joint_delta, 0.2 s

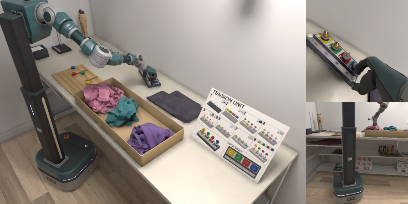R joints -12 62 -8 81 36 -36 46, 428 -553 855, -1 0 -100, 85 -53 0, 27, tips 15 26 124, 23 68 125, 6 68 125, -10 41 64, -22 39 58. Torso joints 852. Base. Camera -909 -1329 1827, 70 39 -60, 49 -87 0

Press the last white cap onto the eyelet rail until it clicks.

R492511508512507493505501t500500500i500500500m500500500r500500502l501500501 B500500500
